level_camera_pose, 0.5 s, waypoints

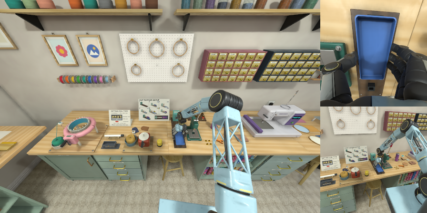R 202 920 728, -3 100 -5, -100 -3 0, 81, tips 0 -53 176, 30 51 178, 0 51 178, -30 51 178. Base. Camera 966, 0 59 81, 100 0 0
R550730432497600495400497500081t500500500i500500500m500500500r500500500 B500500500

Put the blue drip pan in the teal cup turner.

R550732433497600500400497499066t500527496i500484499m500484499r500484499
